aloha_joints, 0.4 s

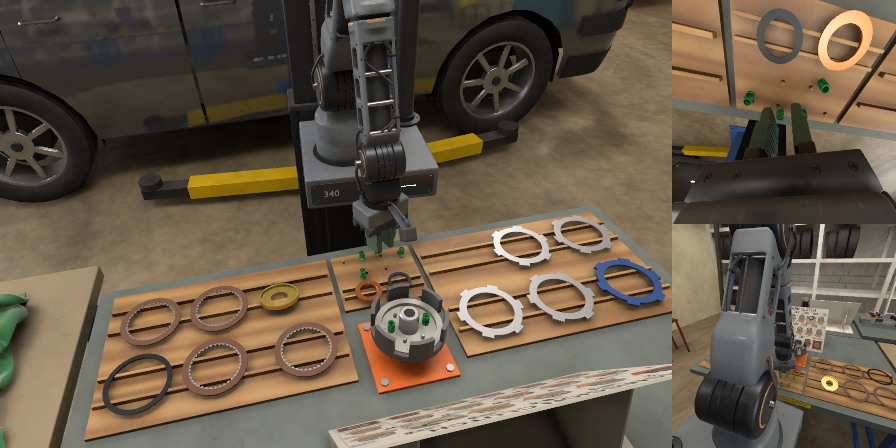R joints -6 21 141 0 17 -22, 342 32 60, 1 0 -100, 47 -88 0, 20. Torso joints 541. Base. Camera 1009 -102 673, -77 5 -64, 11 99 -5
[-0.113, 0.361, 2.468, 0.001, 0.305, -0.379, 0.21, 0.541, 0.000, 0.000, 0.000]

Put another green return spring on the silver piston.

[-0.127, 0.384, 2.514, 0.005, 0.238, -0.243, 0.21, 0.541, 0.000, 0.000, 0.000]
